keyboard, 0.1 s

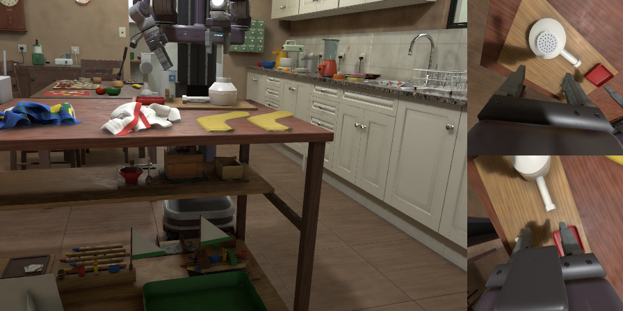R -261 69 1609, 47 88 6, 1 6 -100, 56. L -66 4 1665, 0 100 1, -80 1 -60, 76. Base. Camera 1091, 1 26 97, 100 -4 0

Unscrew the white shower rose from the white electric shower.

R> d12 f17 s2 k1 q3 l1 L> d4 f14 s7 e8
